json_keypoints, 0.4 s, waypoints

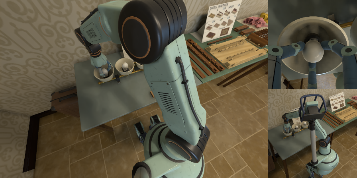R 481 228 138, 0 0 -100, -72 -70 0, 37, tips 0 -25 145, 24 14 146, -23 13 146. Base. Head -22 62. Camera 35 185 626, 44 -18 -88, -38 -93 0
{"arm": {"points": [481.7, 227.6, 257.8, 501.7, 248.1, 137.8, 460.7, 208.1, 137.8], "thumb": [0.0, -25.4, 145.4], "index": [24.0, 14.0, 145.6], "middle": [-23.2, 13.2, 145.8]}, "base": [0.0, 0.0, 0.000], "head": [-0.385, 1.080]}

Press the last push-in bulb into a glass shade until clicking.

{"arm": {"points": [482.2, 227.7, 262.2, 496.3, 242.8, 142.1, 466.0, 213.2, 142.3], "thumb": [0.0, -16.4, 142.5], "index": [12.1, 7.0, 140.8], "middle": [-11.1, 6.2, 141.1]}, "base": [0.1, -0.1, 0.000]}
